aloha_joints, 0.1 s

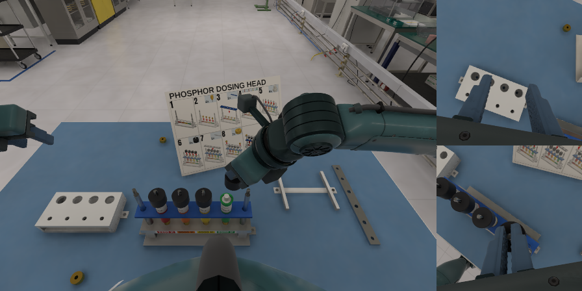R joints 81 39 -81 132 66 -75 -133, 377 -33 273, 33 38 -86, 73 -68 -2, 7. L joints 100 89 -94 124 72 -73 -133, 435 400 306, 50 8 -86, 17 -99 0, 44. Torso joints 480. Base. Head 0 45. Camera 111 0 611, 71 0 -70, 0 -100 0
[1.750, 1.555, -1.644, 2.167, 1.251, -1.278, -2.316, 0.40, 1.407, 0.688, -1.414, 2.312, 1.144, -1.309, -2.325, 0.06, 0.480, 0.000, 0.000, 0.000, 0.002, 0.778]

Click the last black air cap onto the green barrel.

[1.749, 1.555, -1.645, 2.167, 1.250, -1.278, -2.316, 0.40, 1.374, 0.696, -1.448, 2.359, 1.094, -1.298, -2.334, 0.00, 0.480, 0.000, 0.000, 0.000, 0.002, 0.778]
